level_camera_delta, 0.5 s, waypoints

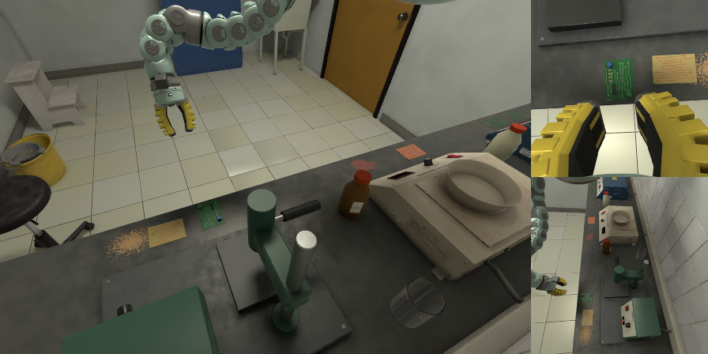R -207 376 539, 27 82 -50, -88 0 -48, 27. Camera 640, 2 71 71, 100 -3 0

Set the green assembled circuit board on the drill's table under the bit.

R500548500500500500498
